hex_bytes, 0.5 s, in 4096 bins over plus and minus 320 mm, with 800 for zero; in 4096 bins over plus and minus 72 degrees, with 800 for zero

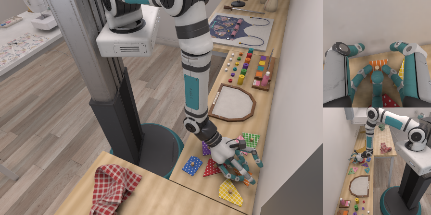R 240 690 306, 64 57 -51, -73 66 -17, 51, tips 0 -59 146, 57 -18 147, 12 17 147, 13 -17 93, -20 -6 147. Base. Camera 714, -6 73 68, 100 8 0

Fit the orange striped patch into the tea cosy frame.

800800800800800800B428008008008008008007E77DB80280080080082C80C802800800800
